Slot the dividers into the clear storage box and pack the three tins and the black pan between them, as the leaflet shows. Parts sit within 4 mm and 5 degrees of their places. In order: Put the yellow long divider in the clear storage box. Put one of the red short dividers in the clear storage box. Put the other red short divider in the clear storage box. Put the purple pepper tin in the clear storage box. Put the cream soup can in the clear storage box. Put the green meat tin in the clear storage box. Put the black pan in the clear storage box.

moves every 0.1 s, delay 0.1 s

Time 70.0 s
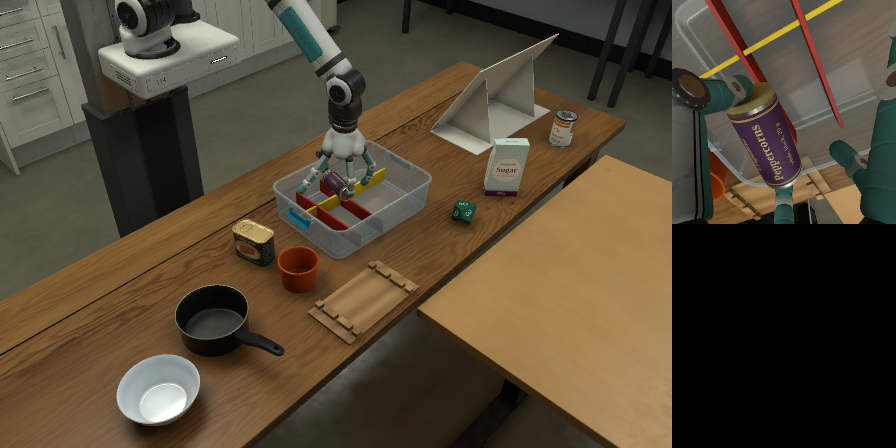C540 R509717553499600500581501441089t500448647i611464631m530542647r469543647l387463629e442588592

R512500505500493499500t500509498r506487497
hold
hold
hold
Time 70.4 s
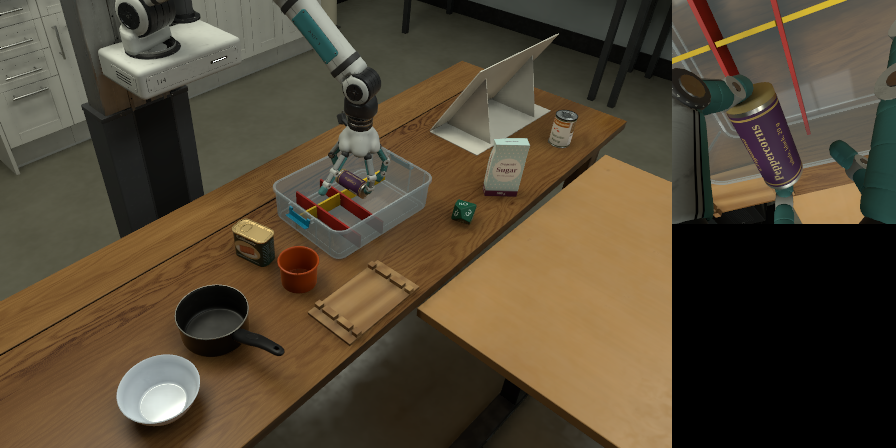C540 R516717555500600500588500452089t500448647i611464631m530542647r469543647l387463629e445591593

hold
Rr506487498
hold
R498499499t500510499
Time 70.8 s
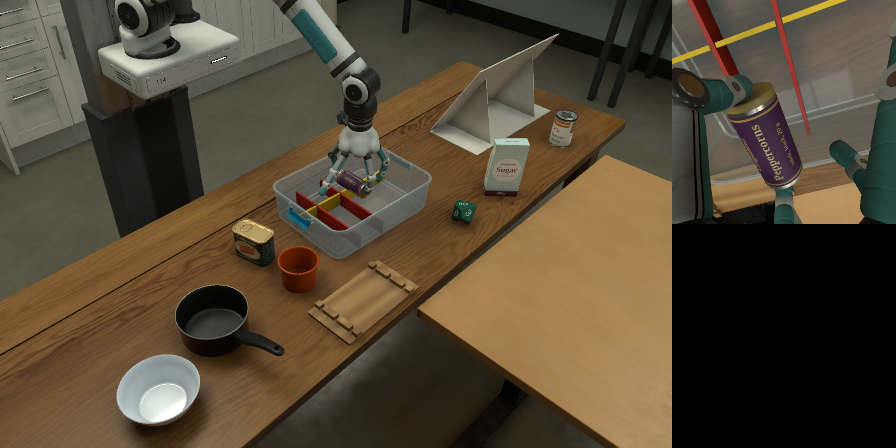C540 R516717555500600500588500452089t500447647i611464631m530542647r469543646l387463629e445591593

Rr506486498
Rt500510498r506486497
hold
Rt500511498
